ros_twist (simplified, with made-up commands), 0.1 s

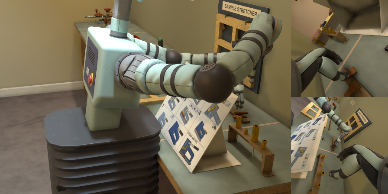R 428 -281 323, -1 0 -100, 50 87 0, 44, tips 13 11 105, 17 67 105, 3 68 105. L 583 32 79, 3 -3 -100, 25 97 -3, 37, tips 13 -14 105, 18 -63 105, 3 -64 105. Base. Camera -216 -1226 693, 27 89 -37, 96 -29 0

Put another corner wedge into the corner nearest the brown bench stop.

right_twist: {linear: {x: 0.000, y: 0.000, z: 0.000}, angular: {x: 0.00, y: 0.00, z: 0.00}}
right_gripper: {position: 0.045}
right_thumb: {thumb_x: 0.000, thumb_y: 0.000, thumb_z: 0.000}
right_index: {index_x: 0.000, index_y: 0.000, index_z: 0.000}
right_middle: {middle_x: 0.000, middle_y: 0.000, middle_z: 0.000}
left_twist: {linear: {x: -0.001, y: 0.003, z: -0.024}, angular: {x: 0.00, y: 0.00, z: 0.00}}
left_gripper: {position: 0.024}
left_thumb: {thumb_x: 0.011, thumb_y: -0.113, thumb_z: -0.020}
left_index: {index_x: 0.000, index_y: 0.074, index_z: -0.010}
left_middle: {middle_x: 0.000, middle_y: 0.034, middle_z: -0.010}
cmd_vel: {linear: {x: 0.000, y: 0.000}, angular: {z: 0.00}}
